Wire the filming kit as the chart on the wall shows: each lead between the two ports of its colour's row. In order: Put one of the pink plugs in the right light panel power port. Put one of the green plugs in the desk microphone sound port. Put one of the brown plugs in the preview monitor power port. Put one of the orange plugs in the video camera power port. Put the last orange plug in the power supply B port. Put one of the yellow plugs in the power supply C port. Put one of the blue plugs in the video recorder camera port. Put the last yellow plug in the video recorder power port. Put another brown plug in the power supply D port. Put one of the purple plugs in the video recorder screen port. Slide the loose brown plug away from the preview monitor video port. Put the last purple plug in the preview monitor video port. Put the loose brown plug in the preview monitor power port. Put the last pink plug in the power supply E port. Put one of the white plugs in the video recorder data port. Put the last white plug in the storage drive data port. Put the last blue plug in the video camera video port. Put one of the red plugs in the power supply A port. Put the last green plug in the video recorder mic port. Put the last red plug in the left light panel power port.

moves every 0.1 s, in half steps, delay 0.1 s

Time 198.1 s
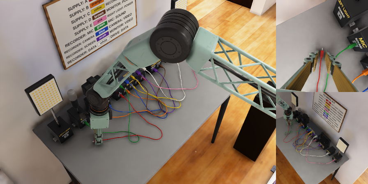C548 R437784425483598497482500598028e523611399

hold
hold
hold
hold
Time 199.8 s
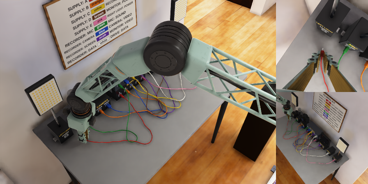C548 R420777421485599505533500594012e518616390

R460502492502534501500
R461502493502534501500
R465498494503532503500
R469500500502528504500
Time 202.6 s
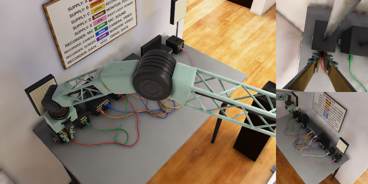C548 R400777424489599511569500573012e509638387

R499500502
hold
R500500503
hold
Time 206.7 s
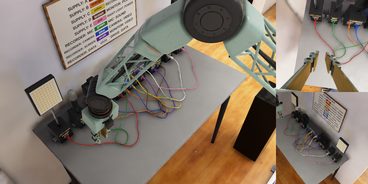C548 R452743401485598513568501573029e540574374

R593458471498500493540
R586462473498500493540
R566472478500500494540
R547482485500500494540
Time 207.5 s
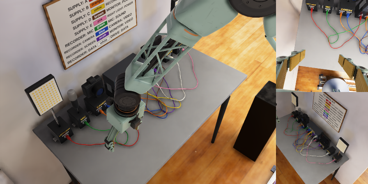C548 R476733394487598512568500573140e557555368

hold
hold
hold
hold
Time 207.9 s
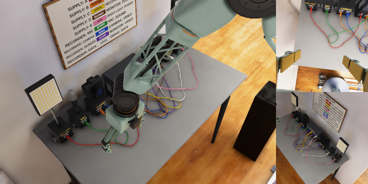C548 R476733394488598512569499573160e557556368

R503502524500500503460
R508504549502500504460
R513508574503500505460
R517510588506500505460
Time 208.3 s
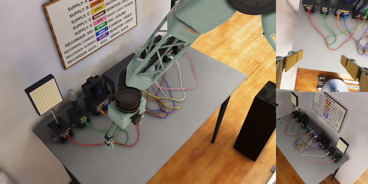C548 R477733401486598513569500573140e558556371

R518510596508500506460
R518508599509500508460
R518508602509500508460
R518508602509500508460
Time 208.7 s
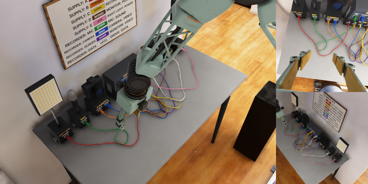C548 R481736422481597517568500573082e560557382

R518508602509500508460
R518508602509502508466
R517508604509502508500
R517508604509500508500
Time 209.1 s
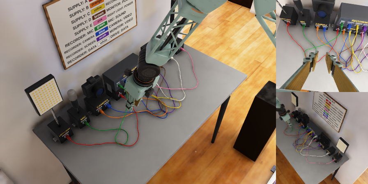C548 R485738445476595522568501573026e563559395

R517506604509500508500
R515504600509502508500
R511500580509502505500
R508498562507500504500
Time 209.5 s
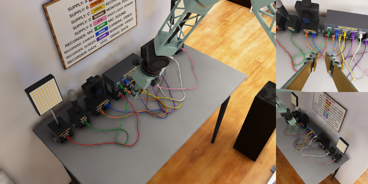C548 R489741465471592526568501573027e566562407

R503496555507500504500
R503498552
R502498544505502504500
R501498533
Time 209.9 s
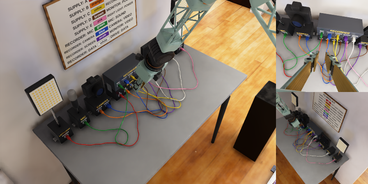C548 R491742477468590529568500573027e568565415

R501498527505500504500
R499500526
R501502524
R501502524506502502500
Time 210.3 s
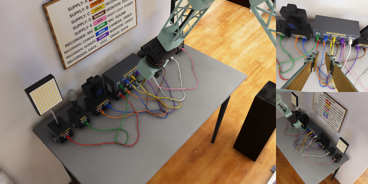C548 R492742482467590530568501573027e569566418

R502502525
R502502525505500504500
R504504527
R503514534
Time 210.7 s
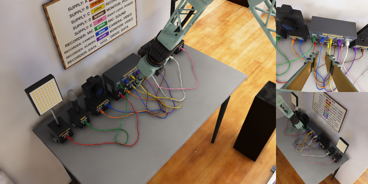C548 R493743487467589531568500573027e569568420

R503522542505500504500
R504526545e498526533
R505524541e493522536
R498530546
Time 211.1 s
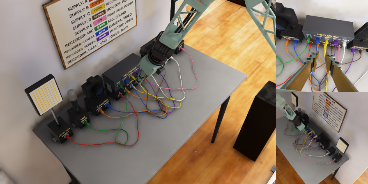C548 R494745495466588532568499573027e570572425

R502558541
R496540536
hold
hold
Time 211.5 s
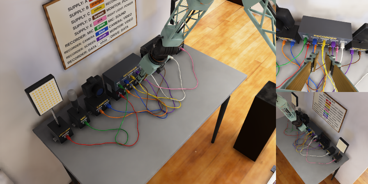C548 R494749499466588533568499573027e569574429

hold
hold
R493516505
R487536512
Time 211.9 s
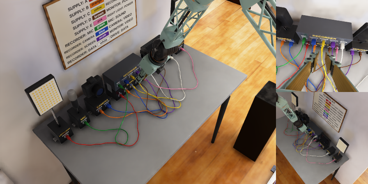C548 R494751500466588533568499573027e568576431

R483548517
R483548517
R479546519502502501500
R479548519
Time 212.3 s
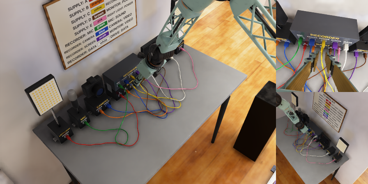C548 R490762504466588533569499573027e563584435

R481542516
R489526509
R495508503
hold
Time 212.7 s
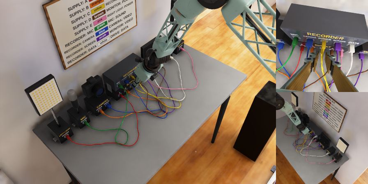C548 R487769507466588533569499572026e559593439

hold
hold
R497508500501498498500
R495518503501498496500
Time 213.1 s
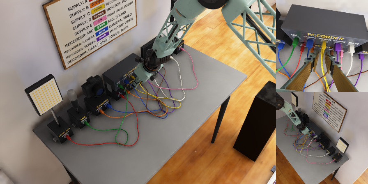C548 R487769507466588534569499573027e559593438

R492524506501498496500
R489524509503500497500
R488528511
R488530511
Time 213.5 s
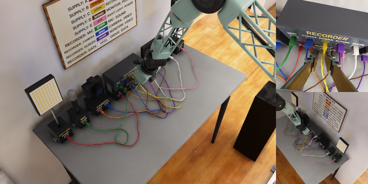C548 R484775509468588534568497573027e556599440

R489524509
hold
hold
hold
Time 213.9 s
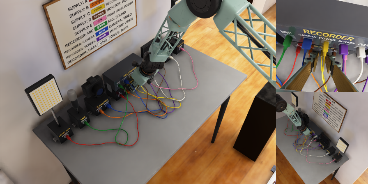C548 R483779510468588534568496573026e554602441

R499500502500500500474
hold
R500500500
hold
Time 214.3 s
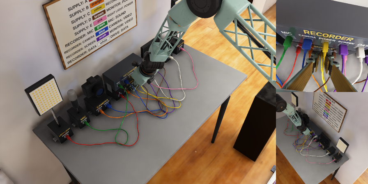C548 R483779510468588534568496573012e554602441

hold
hold
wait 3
R497500500
R495500503
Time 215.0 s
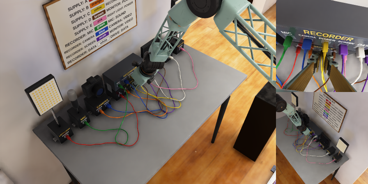C548 R483779510468588534568496573012e554602441

R493500505
R491500508
R489500509
hold
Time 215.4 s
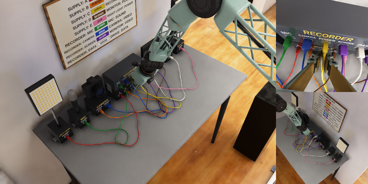C548 R483779510468589534568497573012e554602441

hold
hold
R495500503
R498500499
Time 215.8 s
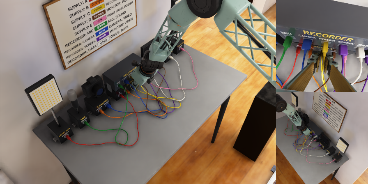C548 R483779510468589534568496573012e554602441

R503500497
R503500497
hold
hold
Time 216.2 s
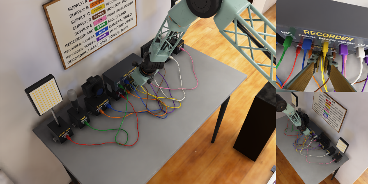C548 R483779510468588535568496573012e554602441

R503500497500500500514
hold
hold
hold
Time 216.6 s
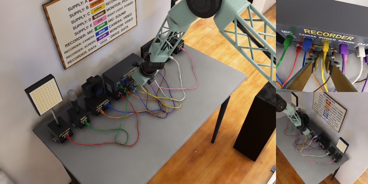C548 R483779510468588535568496573026e554602441

hold
hold
R506482492
R512464486
R516452485
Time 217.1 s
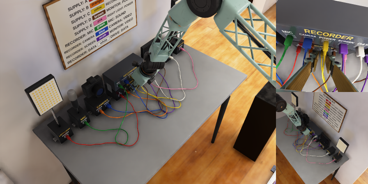C548 R484777509468588534568496573026e555600440

R518458481
R518458481
R520456480
R521452481
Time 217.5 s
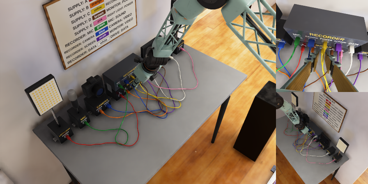C548 R487767505468588535568496573026e559590436

R524448478
R526444475
R526448475
R521466481497500497500
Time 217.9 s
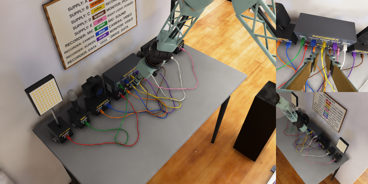C548 R491754501467588535568496573026e565579431

R516488487
R512496492
R513494490
R511492491497500497500
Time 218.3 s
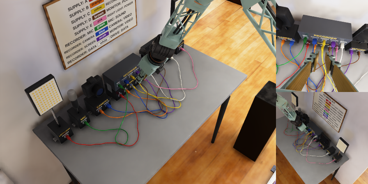C548 R495748498468588534568497573026e568573427

R511494491
R511492491
R511490491498500496500
R511492491
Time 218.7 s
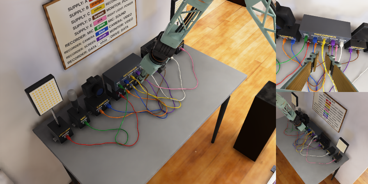C548 R497746496468589533568497573026e570570426

R512494492495500496500
R513496490495500496500
R513496490497500495500
R513494488495500493500
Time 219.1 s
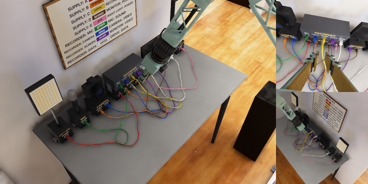C548 R499745494469589532568497573026e571569425

R513496488e505492497
R511496491494500495500e511498493
R517494483
R514472483494500498500
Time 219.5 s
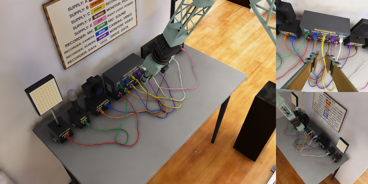C548 R501746493471591531568496573026e571569425

R521482476493500496500
R518488479493500496500
R519490477494500495500
R516490482495500496500
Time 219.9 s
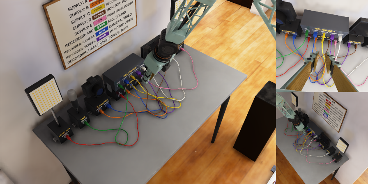C548 R504743491473592529568497573026e574566423

R512496486495500496540
R529488475492500494540
R554476452488500490540
R574470434486500488540
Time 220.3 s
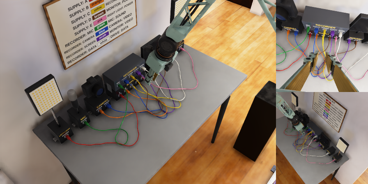C548 R508740486476594526568497573036e577562421

R577470431486500488540
R573474433488500490540
R570474436488500490540
R559480446488500490540
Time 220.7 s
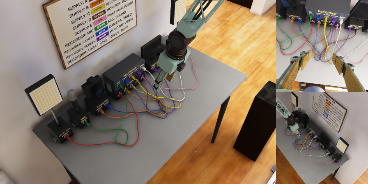C548 R524734472482597518568499573093e586552414

R544486461489500491540
R524492478492500494538
R509496492
hold
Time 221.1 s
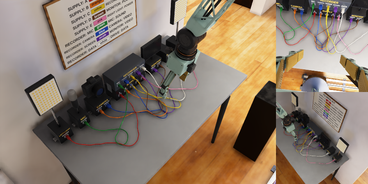C548 R534730462486598513568500573151e591547409

hold
hold
hold
hold
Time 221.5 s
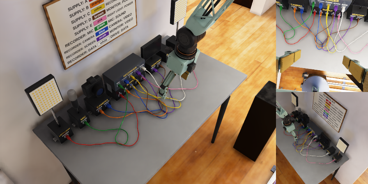C548 R534730462487598512568500573160e591547410

hold
hold
hold
hold
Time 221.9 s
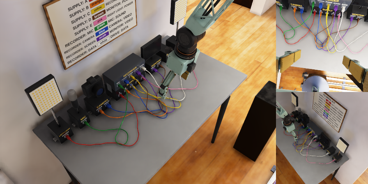C548 R534730462487598512568500573160e591547410

hold
hold
hold
hold
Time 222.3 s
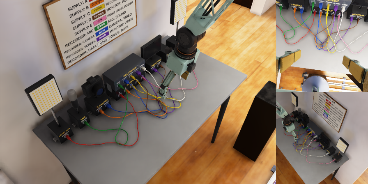C548 R534730462487598512568500573160e591547410

done
